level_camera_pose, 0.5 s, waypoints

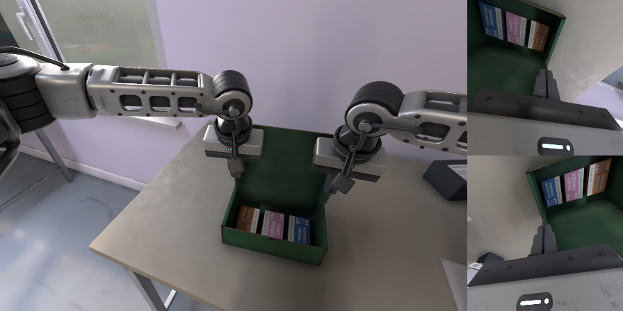R 208 343 326, 6 98 21, -96 -1 28, 2. L 6 344 376, 5 98 21, -98 1 18, 2. Base. Camera 525, 0 62 78, 100 0 0
R552586331506598521404499528002 L501586344505598521402501518002 B500500500

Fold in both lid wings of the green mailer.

R550595323513583554404497528000 L499595336513583554402503519000
